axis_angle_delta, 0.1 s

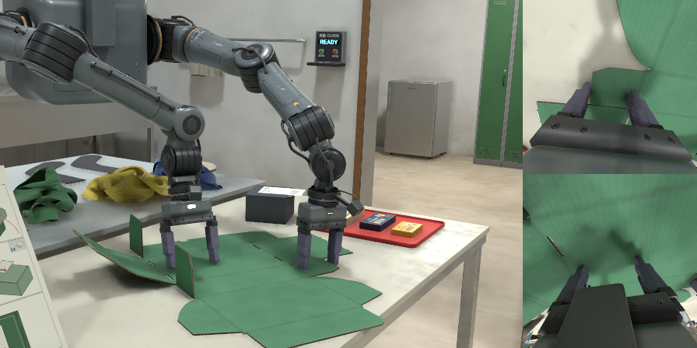R 495 -5 18, 29 -5 -96, 17 99 0, 86. L 648 209 15, -1 -5 -100, -18 -98 5, 66. Base. Camera 1584 -776 465, -74 65 -19, 65 76 3

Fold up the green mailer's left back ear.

right position: 0.1 -0.1 -0.7; rotation: 0.10 -0.99 0.10 0.4
left position: -0.1 -0.3 1.0; rotation: -0.96 0.25 -0.13 0.6; gripper: 6.6
base: 0.0 0.0 0.0
